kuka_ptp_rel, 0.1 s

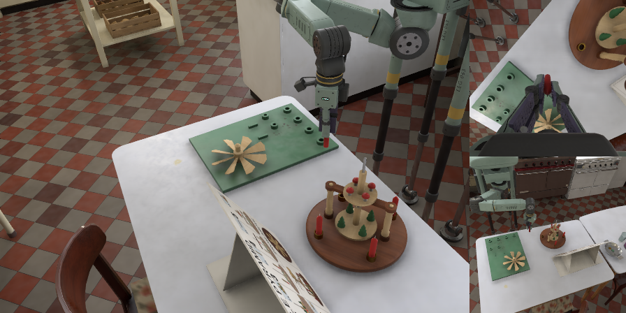R joints 42 108 -78 115 -68 92 123, 623 136 173, 0 0 -100, 74 68 0, 12. Torso joints 614. Base. Camera 1193 845 846, -30 -71 -64, -89 46 -9

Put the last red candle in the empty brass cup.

PTP_REL {A1 -3.55, A2 -0.06, A3 -1.48, A4 -2.25, A5 -0.64, A6 -0.52, A7 0.97}
GRIP(0.4)
SET_torso({t1 -1.3})
